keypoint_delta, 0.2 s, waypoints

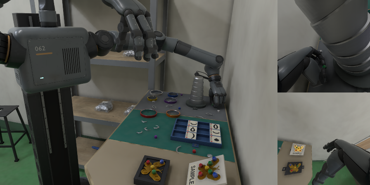R -12 68 491, 0 100 0, 63 0 -77, 96, tips 17 -13 122, 29 106 123, 6 107 125, -18 107 121. L 411 441 1042, 0 100 0, -16 0 99, 1, tips 17 -32 107, 25 -56 109, 6 -44 74, -13 -41 66. Base. Camera 440, 0 33 94, 100 -1 0

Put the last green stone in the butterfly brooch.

R500500500 L500500501501501496500501504t501496498i500503498m500500498r500500497 B500500500
